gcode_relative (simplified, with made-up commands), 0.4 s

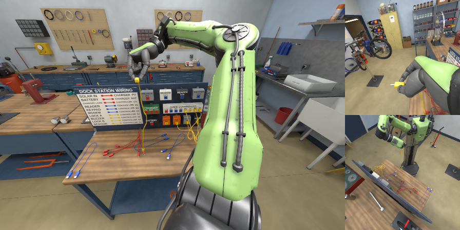R 413 -373 583, -32 60 -73, 89 46 -1, 1, tips 14 37 123, 18 59 126, 6 45 62, -10 44 56. Base. Head -60 36. Camera 94 -76 714, 41 -70 -58, -86 -50 0

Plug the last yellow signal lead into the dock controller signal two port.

G91 G1 X-4.1 Y11.6 Z-54.0 A4.8 B3.2 C4.1 S0.0
M100 (thumb) 0.0 -0.6 -0.3
M100 (index) 1.2 -0.9 -0.6
